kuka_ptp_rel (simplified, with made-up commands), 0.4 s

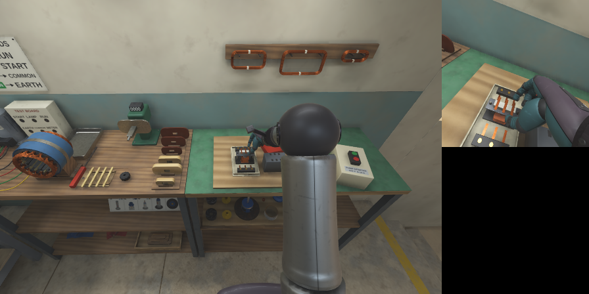R joints -6 43 -13 89 -104 -25 121, 681 64 101, 4 34 -94, 100 1 4, 21, tips 15 21 125, 15 72 125, 6 43 74, -10 40 66, -21 39 59. Torso joints 659. Camera 25 159 729, 72 4 -69, 6 -100 0

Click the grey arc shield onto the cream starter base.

PTP_REL {A1 11.28, A2 -0.82, A3 -0.02, A4 0.16, A5 -1.57, A6 -12.72, A7 -5.65}
GRIP(48.1)
SET_thumb({thumb_x 0.0, thumb_y -17.9, thumb_z 0.0})
SET_index({index_x 0.6, index_y 17.7, index_z 0.5})
SET_torso({t1 0.8})
